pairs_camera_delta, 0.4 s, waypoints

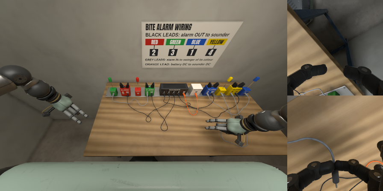R 462 209 574, -10 48 87, -91 -41 12, 0, tips 0 -10 129, 23 79 145, 0 6 131, -23 78 145. L -426 96 606, 13 54 83, -77 -47 43, 25, tips 0 22 129, 23 -103 129, 0 -20 131, -23 -102 129. Base. Head 0 52. Camera 663, 0 -62 -79

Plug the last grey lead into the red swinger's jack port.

R: position x=-117 y=+13 z=-10 rotation rx=-1.0 ry=-6.1 rz=-2.8 thumb thumb_x=+0 thumb_y=+7 thumb_z=-5 index index_x=+0 index_y=-1 index_z=+1 middle middle_x=+0 middle_y=-13 middle_z=-8 ring ring_x=+0 ring_y=-1 ring_z=+0 | L: position x=+0 y=+0 z=+0 rotation rx=+0.0 ry=+0.1 rz=+0.0 thumb thumb_x=+0 thumb_y=+0 thumb_z=+0 index index_x=+0 index_y=+0 index_z=+0 middle middle_x=+0 middle_y=+0 middle_z=+0 ring ring_x=+0 ring_y=+0 ring_z=+0 | base forward=+0 left=+0 turn_left=+0.0 | head pan=-0.2 tilt=+0.1
